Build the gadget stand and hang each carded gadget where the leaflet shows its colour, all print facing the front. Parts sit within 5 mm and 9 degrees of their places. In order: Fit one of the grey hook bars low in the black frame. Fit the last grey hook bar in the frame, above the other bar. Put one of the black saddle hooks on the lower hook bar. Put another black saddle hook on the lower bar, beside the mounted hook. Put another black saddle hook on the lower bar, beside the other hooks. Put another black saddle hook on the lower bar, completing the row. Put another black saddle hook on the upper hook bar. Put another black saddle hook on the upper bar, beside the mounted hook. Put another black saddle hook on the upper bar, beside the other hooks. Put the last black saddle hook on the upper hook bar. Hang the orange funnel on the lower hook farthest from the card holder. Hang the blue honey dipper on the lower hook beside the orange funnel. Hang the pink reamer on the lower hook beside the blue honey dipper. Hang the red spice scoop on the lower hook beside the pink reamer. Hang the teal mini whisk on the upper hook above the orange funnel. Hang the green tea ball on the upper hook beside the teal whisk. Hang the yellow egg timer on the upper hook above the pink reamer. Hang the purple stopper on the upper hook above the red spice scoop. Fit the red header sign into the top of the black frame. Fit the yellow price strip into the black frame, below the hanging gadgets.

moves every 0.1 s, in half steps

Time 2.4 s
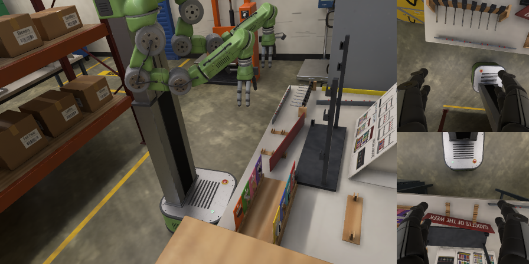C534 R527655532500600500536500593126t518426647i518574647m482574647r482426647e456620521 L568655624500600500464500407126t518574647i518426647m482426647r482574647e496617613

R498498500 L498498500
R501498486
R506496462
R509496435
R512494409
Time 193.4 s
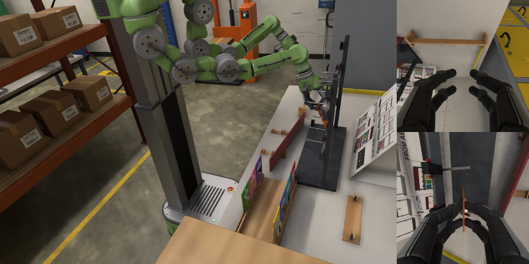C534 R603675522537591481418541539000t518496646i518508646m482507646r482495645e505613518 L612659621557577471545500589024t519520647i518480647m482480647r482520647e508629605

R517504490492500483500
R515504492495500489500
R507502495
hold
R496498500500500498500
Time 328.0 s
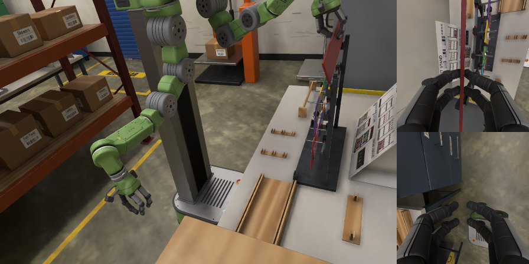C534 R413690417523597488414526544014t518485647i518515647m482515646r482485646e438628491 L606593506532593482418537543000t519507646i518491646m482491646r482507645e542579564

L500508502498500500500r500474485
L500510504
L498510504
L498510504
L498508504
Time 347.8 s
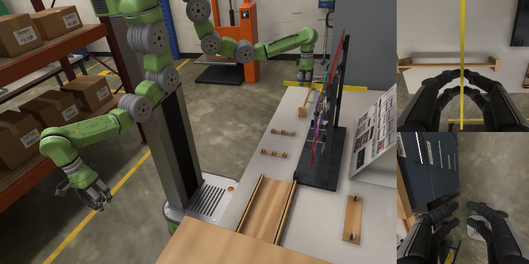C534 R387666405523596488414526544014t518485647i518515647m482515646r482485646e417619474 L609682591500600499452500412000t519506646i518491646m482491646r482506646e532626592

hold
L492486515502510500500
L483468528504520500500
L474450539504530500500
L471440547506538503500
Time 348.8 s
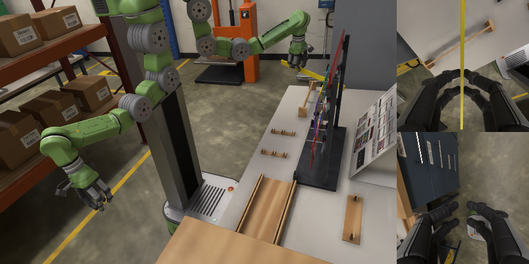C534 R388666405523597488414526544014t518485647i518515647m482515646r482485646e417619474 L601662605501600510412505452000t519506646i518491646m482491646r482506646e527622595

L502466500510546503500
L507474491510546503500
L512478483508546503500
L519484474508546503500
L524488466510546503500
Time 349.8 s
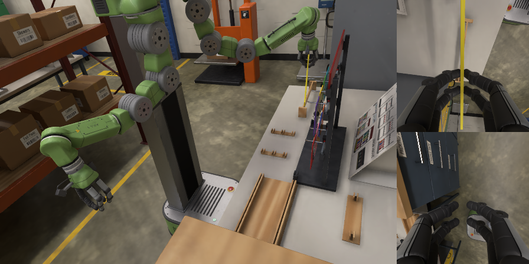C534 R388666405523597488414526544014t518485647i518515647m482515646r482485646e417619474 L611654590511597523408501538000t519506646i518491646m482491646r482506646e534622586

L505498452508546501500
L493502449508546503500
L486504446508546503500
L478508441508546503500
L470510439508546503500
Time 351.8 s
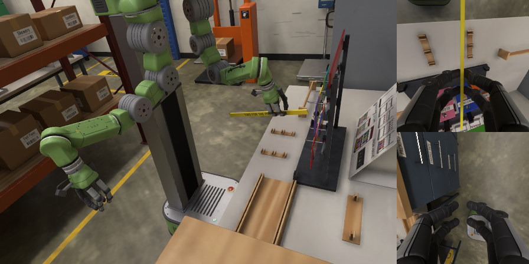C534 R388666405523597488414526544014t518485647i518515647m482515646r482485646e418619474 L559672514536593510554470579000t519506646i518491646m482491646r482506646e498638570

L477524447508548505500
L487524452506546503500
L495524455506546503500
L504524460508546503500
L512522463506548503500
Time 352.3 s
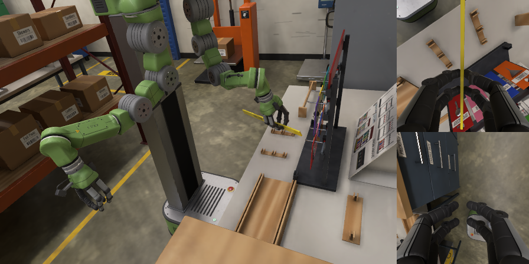C534 R388666405523597488414526544014t518485647i518515647m482515646r482485646e418619474 L556679500536593501583467545000t519506646i518491646m482491646r482506646e499639566

L517522468506548503500t499473483i500542467
L523522468506546503500
L525524470506546503500
L523522470506546503500e520500480
L523522470508548503500e522496478
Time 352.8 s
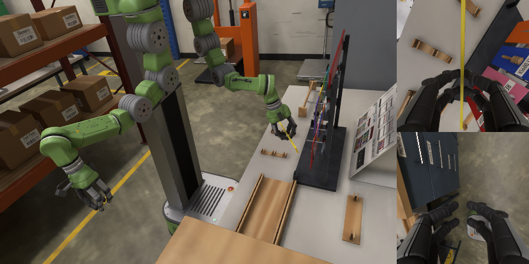C534 R388666405523597488414526544014t518485647i518515647m482515646r482485646e418619474 L561686490532595493595469503000t518506646i518491646m482491646r482506646e503638561

L523520468508548503500e523492476
Re500490500 L523520470506544501500
L521520472506542501500
L520518478504536502500
L518518482502526502500
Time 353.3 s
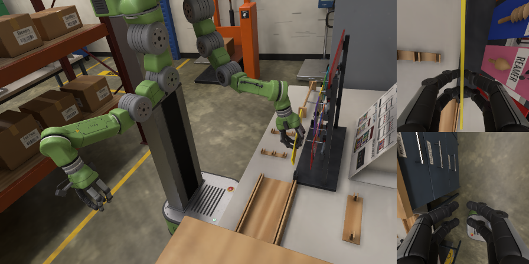C534 R388666405523597488414526544014t518485647i518515647m482515646r482485646e418618474 L567692481525596488589472463000t518506646i518491646m482491646r482506646e510635554

L518520486502516500500
L519520490
L513512495
L504502500498500500500
R498498504
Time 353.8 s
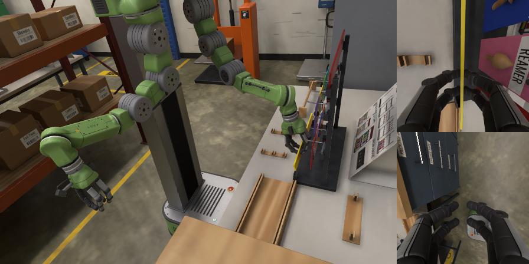C534 R388666405523597488414526544014t518485647i518515647m482515646r482485646e418618475 L571697478524596487586473457000t518506646i518491646m482491646r482506646e513632551

hold
hold
hold
hold
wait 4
L500500504t500475485i500539471m500537475r500465475
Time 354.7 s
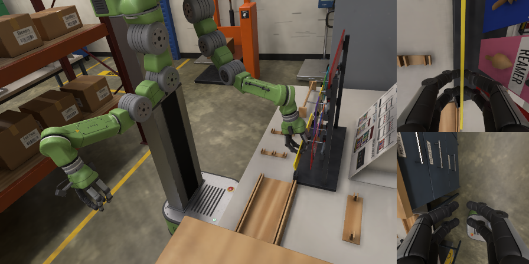C534 R388666405523597488414526544014t518485647i518515647m482515646r482485646e418618475 L571697478524596486586472457000t518506646i518491646m482491646r482506646e513633551

L500504504502502498500t500477487i500537474m500534478r500468478
L502508504t500479489i500535477m500532481r500470481
L504510504t500480489i500534478m500531481r500471482
L503510506502500500500t500480489i500533479m500530482r500472483
L502508504i500532479r500473483
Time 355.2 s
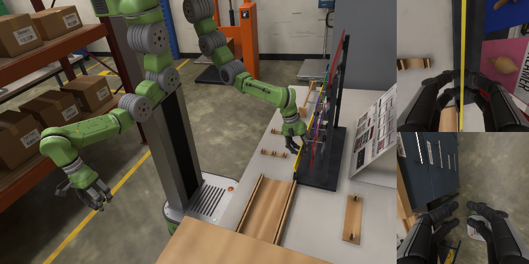C534 R388666405523597488414526544014t518485647i518515647m482515646r482485646e418618475 L572699479524596488585473456000t518507647i518491646m482491646r482507646e513632551

L502508504502500498500t500481490i500532480m500529484r500473484
L500510504i500531480m500528484
L498510502
L498508504r500474484
L493506505
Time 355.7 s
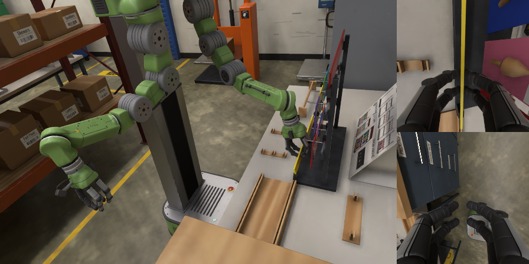C534 R388666405523597488414526544014t518485647i518515647m482515646r482485646e418618475 L572702480525596489585473455000t519507647i518491646m482491646r482507646e514632550

L496506504502500504500
L500506502503500508500
L502506500503500508500
L502506498
L500508496
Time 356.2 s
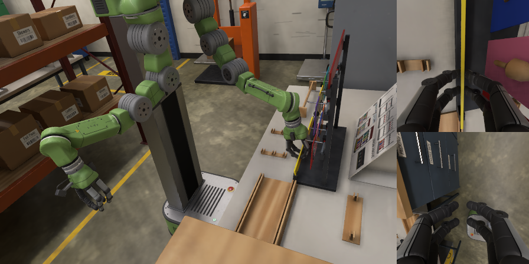C534 R388666405523597488414526544014t518485647i518515647m482515646r482485646e418618474 L572704479520597491586478455000t519507647i518491646m482491646r482507646e516630548

L500508498
L500510498
L502514500
L502516500i500530482m500526485r500473484
L500514500
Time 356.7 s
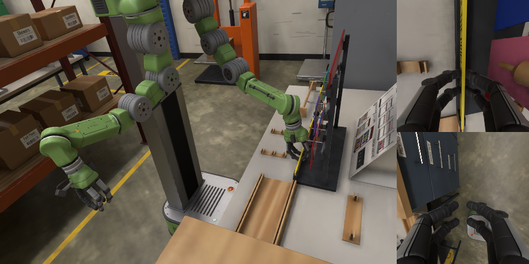C534 R388666405523597488414526544014t518485647i518515647m482515646r482485646e418618474 L572707479520598491586478455000t519507647i518491646m482492646r482508646e517629547

L500508500
hold
hold
hold
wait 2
L500498502500500500500
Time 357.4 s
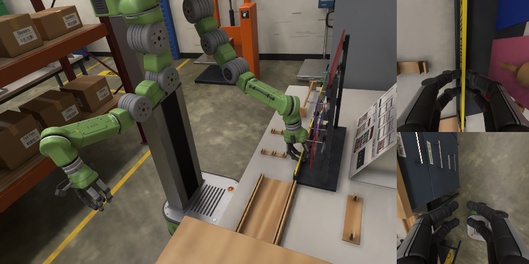C534 R388666405523596488414526544014t518485647i518515647m482515646r482485646e418618474 L572708479520598491586478455000t519507647i518492646m482492645r482508646e517629546

hold
hold
hold
hold
L500498502500500500500
hold
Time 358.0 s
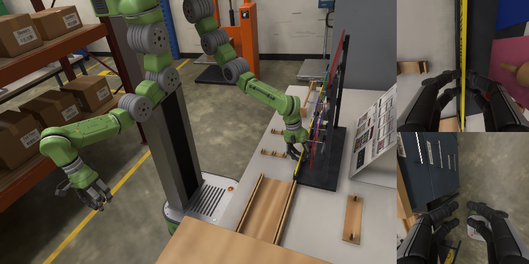C534 R388666405523597488414526544014t518485647i518515647m482515646r482485646e418618474 L572708479520598492587479455000t519507647i518492646m482492645r482508646e517629546

hold
Lt500482491i500527485m500523488r500474485
Lt500492496i500513494m500511495r500488494
Lt500501500i500500501m500500501r500500501
Lt500501500i500499500m500499500r500501500
Lt500501500i500499500m500499500r500501500
Lt500501499i500498499m500498499r500501499
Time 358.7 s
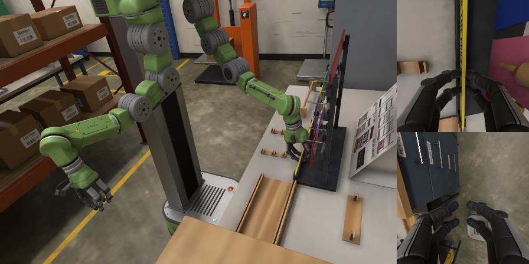C534 R388666405523597488414526544014t518485647i518515647m482515646r482485646e418618475 L572707479520598492587478455004t519510648i518490646m482490646r482510647e517629546

Lt500503499i500497499m500496499r500503499
Lt500507499i500493500m500493500r500506499
Lt500506500m500494501r500505500
Lt500503500i500497501m500497501
Li500500501m500500501
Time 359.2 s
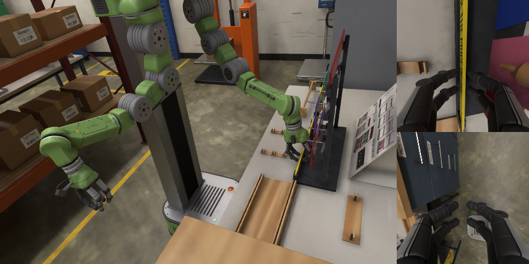C534 R388666405523597488414526544014t518485647i518515647m482515646r482485646e418618475 L572708479520598492587478455016t519516647i518483647m482484646r482516647e517629546

hold
Li500501500
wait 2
L496490504497500494500
L494480503493500487500
L491474507492500485500
L487470509492500485500
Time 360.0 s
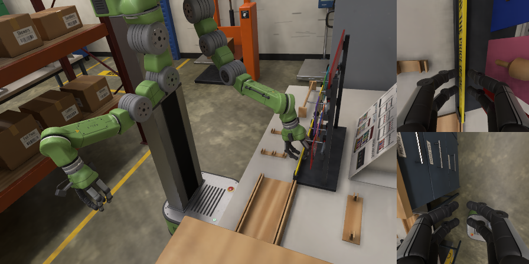C534 R388666405523597488414526544014t518485647i518515647m482515646r482485646e418618475 L572704479527595488585470456016t519516647i518484647m482484647r482516647e512633551

L470476517495500489500
L449480527499500494500
L423484540
L408486549
L410488549
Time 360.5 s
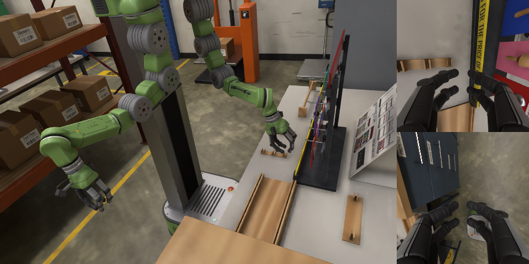C534 R388666405523597488414526544014t518485647i518515647m482515646r482485646e418618474 L556699487532593485583464456016t519516647i518484647m482484647r482516647e500642565

L421490542
L440494532
L459498522
L479500510
hold
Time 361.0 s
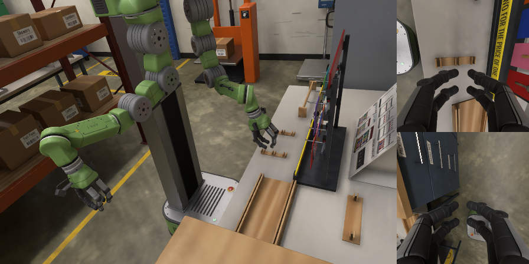C534 R388666405523596488414526544014t518485647i518515647m482515646r482485646e418618474 L542697494532593485583464456016t519516647i518484647m482484647r482516647e492645575

L500500502
hold
hold
hold
hold
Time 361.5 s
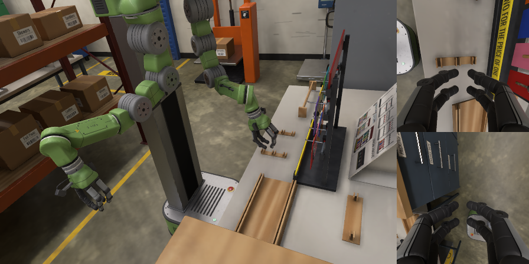C534 R388666405523597488414526544014t518485647i518515647m482515646r482485646e418618474 L542697494532594486583465456016t519516647i518484647m482484647r482516647e493645574

hold
hold
hold
hold
hold
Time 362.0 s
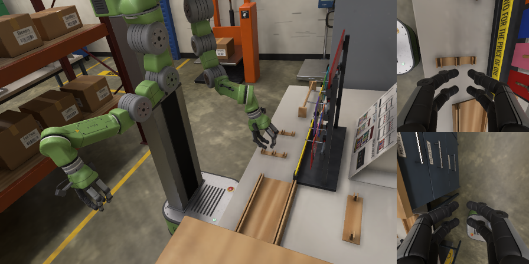C534 R388666405523597488414526544014t518485647i518515647m482515646r482485646e418618474 L542697494532594486583465456016t519516647i518484647m482484647r482516647e493645574

done
